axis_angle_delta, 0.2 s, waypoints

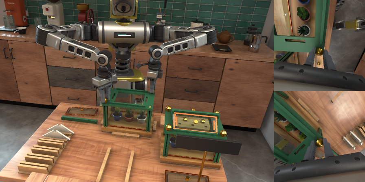R 406 -115 191, 0 1 -100, 68 -73 -1, 24. L 320 138 191, 0 0 -100, -91 42 0, 24. Base. Camera 1378 -117 735, -88 14 -46, 14 99 5

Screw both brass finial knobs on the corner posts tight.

right position: 0.0 0.0 0.1; rotation: 0.00 -0.01 -1.00 27.7; gripper: 0.0
left rotation: 0.00 0.00 -1.00 27.7; gripper: 0.0
base: 0.0 0.0 0.0
